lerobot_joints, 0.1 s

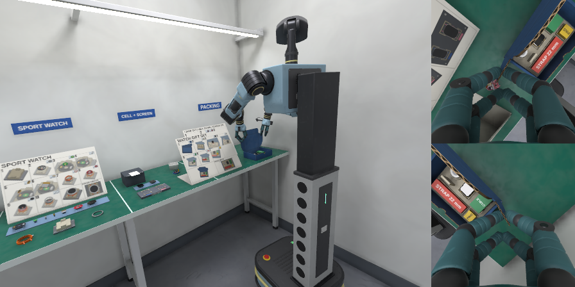R joints 34 27 -24 72 44 -86 48, 570 -264 158, 15 19 -97, 81 -59 1, 0, tips 18 -5 131, 19 9 131, -19 5 130, -19 -6 130. L joints 52 5 -62 64 46 -78 90, 545 -18 158, 14 -16 -98, -76 -66 0, 0, tips 18 6 130, 19 -9 130, -19 -5 130, -19 6 130. Torso joints 862. Base. Camera -707 881 506, 86 -46 -23, -49 -87 -8
{"right_j1.pos": 34.4, "right_j2.pos": 27.3, "right_j3.pos": -24.1, "right_j4.pos": 72.3, "right_j5.pos": 44.4, "right_j6.pos": -86.0, "right_j7.pos": 48.3, "right_grip.pos": 0, "right_thumb_x.pos": 18.1, "right_thumb_y.pos": -5.3, "right_thumb_z.pos": 130.7, "right_index_x.pos": 18.6, "right_index_y.pos": 9.2, "right_index_z.pos": 131.3, "right_middle_x.pos": -18.6, "right_middle_y.pos": 4.9, "right_middle_z.pos": 130.3, "right_ring_x.pos": -18.6, "right_ring_y.pos": -6.4, "right_ring_z.pos": 130.1, "left_j1.pos": 51.8, "left_j2.pos": 4.9, "left_j3.pos": -62.3, "left_j4.pos": 63.8, "left_j5.pos": 45.9, "left_j6.pos": -78.1, "left_j7.pos": 89.8, "left_grip.pos": 0, "left_thumb_x.pos": 18.3, "left_thumb_y.pos": 5.6, "left_thumb_z.pos": 129.8, "left_index_x.pos": 18.6, "left_index_y.pos": -9.3, "left_index_z.pos": 130.2, "left_middle_x.pos": -18.6, "left_middle_y.pos": -5.3, "left_middle_z.pos": 130.3, "left_ring_x.pos": -18.6, "left_ring_y.pos": 5.9, "left_ring_z.pos": 130.2, "t1.pos": 862.1, "forward.pos": 0.0, "left.pos": 0.0, "turn_left.pos": 0.0}

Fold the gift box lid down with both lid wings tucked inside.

{"right_j1.pos": 28.7, "right_j2.pos": 27.6, "right_j3.pos": -21.4, "right_j4.pos": 79.6, "right_j5.pos": 41.5, "right_j6.pos": -84.5, "right_j7.pos": 61.1, "right_grip.pos": 0, "right_thumb_x.pos": 18.7, "right_thumb_y.pos": 4.3, "right_thumb_z.pos": 126.7, "right_index_x.pos": 18.6, "right_index_y.pos": -7.3, "right_index_z.pos": 123.8, "right_middle_x.pos": -18.6, "right_middle_y.pos": -7.6, "right_middle_z.pos": 123.8, "right_ring_x.pos": -18.6, "right_ring_y.pos": 6.1, "right_ring_z.pos": 124.6, "left_j1.pos": 49.1, "left_j2.pos": 7.2, "left_j3.pos": -62.5, "left_j4.pos": 69.6, "left_j5.pos": 43.4, "left_j6.pos": -76.0, "left_j7.pos": 101.9, "left_grip.pos": 0, "left_thumb_x.pos": 18.4, "left_thumb_y.pos": -2.2, "left_thumb_z.pos": 126.8, "left_index_x.pos": 18.6, "left_index_y.pos": 3.2, "left_index_z.pos": 124.2, "left_middle_x.pos": -18.6, "left_middle_y.pos": 8.7, "left_middle_z.pos": 123.2, "left_ring_x.pos": -18.6, "left_ring_y.pos": -6.5, "left_ring_z.pos": 123.8, "t1.pos": 862.9, "forward.pos": 0.0, "left.pos": -0.1, "turn_left.pos": 0.0}
